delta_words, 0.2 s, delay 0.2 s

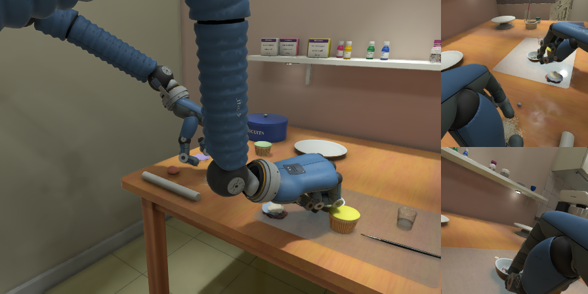R 250 390 703, 45 81 39, 84 -53 14, 0, tips 27 64 197, 31 86 200, 11 72 101, -19 69 90. L -42 365 879, 1 91 -42, -100 -3 -9, 21, tips 30 -42 176, 31 -107 178, 10 -70 120, -18 -65 106. Camera 421, 0 33 94, 100 -1 0

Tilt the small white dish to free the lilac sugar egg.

R down 1 tipaway 0t501501500i500498500m500500500r500500500 L right 0 tipaway 0 open 1t500500500i500499500m500500501r500500500
